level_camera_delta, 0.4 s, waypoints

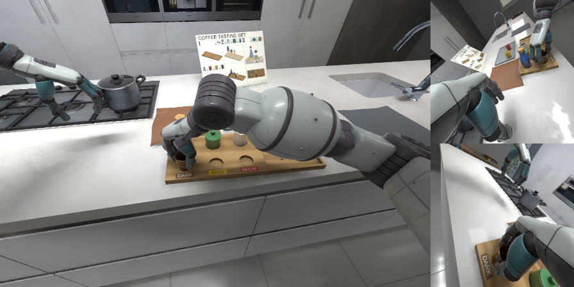R -102 385 356, 0 100 -1, -77 1 63, 38, tips 22 28 153, 30 85 155, 6 87 154. L -425 282 466, 0 100 0, -82 0 -58, 64, tips 22 -16 153, 30 -101 154, 6 -100 154. Base. Head 0 42. Camera 1361, 0 67 74, 100 0 0

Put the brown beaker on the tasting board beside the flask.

R500504500500500500485t502522495i499486497m501492498 L500500501500500500501t500500500i500500500m500499500 B500500500
